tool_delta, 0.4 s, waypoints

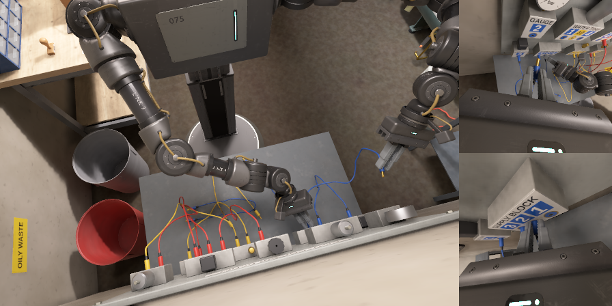R 220 920 73, 55 58 -60, -80 56 -20, 10. L 377 685 205, -27 74 -62, -96 -26 11, 10. Base. Camera 1078, -4 94 33, 100 4 0

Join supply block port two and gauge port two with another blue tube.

R498499497501499499491 L502498504500500500490 B501500499
